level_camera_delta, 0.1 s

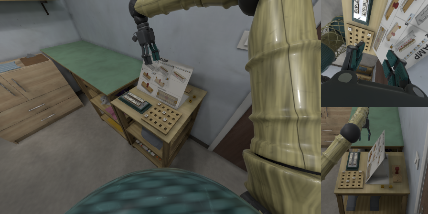R -48 255 643, 25 95 -20, 61 0 79, 60. Head -5 46. Camera 566, 0 71 70, 100 0 0

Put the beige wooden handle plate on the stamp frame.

R542495531505500505500
